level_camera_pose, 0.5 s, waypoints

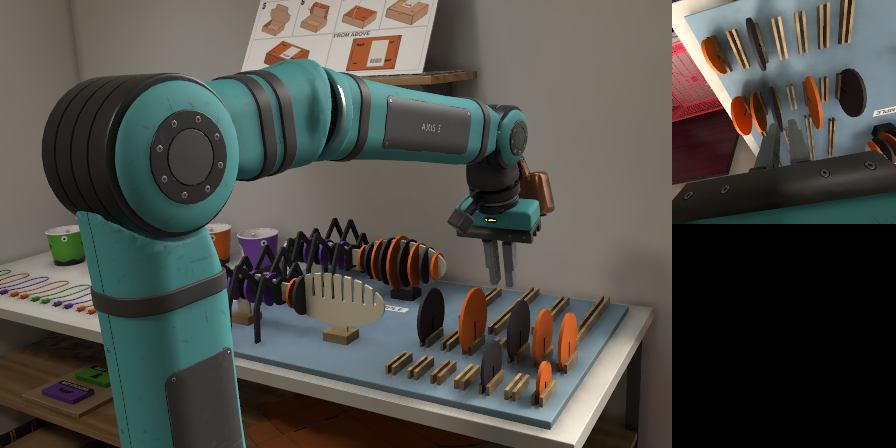R 231 326 1017, 13 97 22, -84 -1 54, 13. Camera 475, -1 22 97, 100 6 0
R558581504513597522416499554013

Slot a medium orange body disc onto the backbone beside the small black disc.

R570589498514597522416500554013
